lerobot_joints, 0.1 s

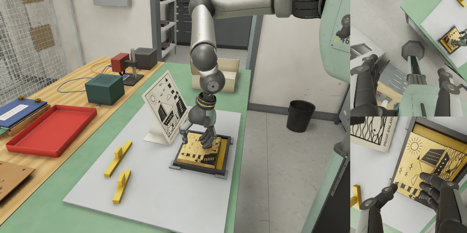R joints 77 59 -106 125 -73 -32 -13, 397 -297 85, 16 -12 -98, -96 20 -18, 47, tips 0 -34 145, 23 32 147, 0 32 147, -23 32 147. L joints 155 36 -100 130 -76 58 -83, 312 126 522, 0 0 -100, 0 -100 0, 126, tips 0 76 145, 23 -74 147, 0 -74 147, -23 -74 147. Torso joints 903. Base. Camera 728 335 611, -32 -79 -52, -92 38 -1
{"right_j1.pos": 77.1, "right_j2.pos": 58.8, "right_j3.pos": -106.0, "right_j4.pos": 125.0, "right_j5.pos": -73.3, "right_j6.pos": -32.0, "right_j7.pos": -12.9, "right_grip.pos": 38, "right_thumb_x.pos": 0.0, "right_thumb_y.pos": -33.6, "right_thumb_z.pos": 145.2, "right_index_x.pos": 23.0, "right_index_y.pos": 32.2, "right_index_z.pos": 146.7, "right_middle_x.pos": 0.0, "right_middle_y.pos": 31.5, "right_middle_z.pos": 146.5, "right_ring_x.pos": -23.0, "right_ring_y.pos": 32.2, "right_ring_z.pos": 146.7, "left_j1.pos": 155.0, "left_j2.pos": 35.9, "left_j3.pos": -100.2, "left_j4.pos": 130.2, "left_j5.pos": -75.5, "left_j6.pos": 58.2, "left_j7.pos": -82.7, "left_grip.pos": 100, "left_thumb_x.pos": 0.0, "left_thumb_y.pos": 75.7, "left_thumb_z.pos": 144.9, "left_index_x.pos": 23.0, "left_index_y.pos": -74.0, "left_index_z.pos": 146.6, "left_middle_x.pos": 0.0, "left_middle_y.pos": -74.0, "left_middle_z.pos": 146.6, "left_ring_x.pos": -23.0, "left_ring_y.pos": -74.0, "left_ring_z.pos": 146.5, "t1.pos": 902.7, "forward.pos": 0.0, "left.pos": 0.0, "turn_left.pos": 0.0}

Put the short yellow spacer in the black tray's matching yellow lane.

{"right_j1.pos": 79.0, "right_j2.pos": 53.5, "right_j3.pos": -103.8, "right_j4.pos": 113.3, "right_j5.pos": -72.1, "right_j6.pos": -24.0, "right_j7.pos": -35.5, "right_grip.pos": 38, "right_thumb_x.pos": 0.0, "right_thumb_y.pos": -33.5, "right_thumb_z.pos": 145.3, "right_index_x.pos": 23.0, "right_index_y.pos": 31.5, "right_index_z.pos": 146.0, "right_middle_x.pos": 0.0, "right_middle_y.pos": 31.7, "right_middle_z.pos": 146.5, "right_ring_x.pos": -23.0, "right_ring_y.pos": 32.6, "right_ring_z.pos": 146.8, "left_j1.pos": 155.1, "left_j2.pos": 36.0, "left_j3.pos": -100.1, "left_j4.pos": 130.3, "left_j5.pos": -75.5, "left_j6.pos": 58.3, "left_j7.pos": -82.6, "left_grip.pos": 100, "left_thumb_x.pos": 0.0, "left_thumb_y.pos": 75.7, "left_thumb_z.pos": 144.9, "left_index_x.pos": 23.0, "left_index_y.pos": -74.0, "left_index_z.pos": 146.6, "left_middle_x.pos": 0.0, "left_middle_y.pos": -74.0, "left_middle_z.pos": 146.6, "left_ring_x.pos": -23.0, "left_ring_y.pos": -74.0, "left_ring_z.pos": 146.5, "t1.pos": 902.9, "forward.pos": 0.1, "left.pos": 0.0, "turn_left.pos": 0.0}
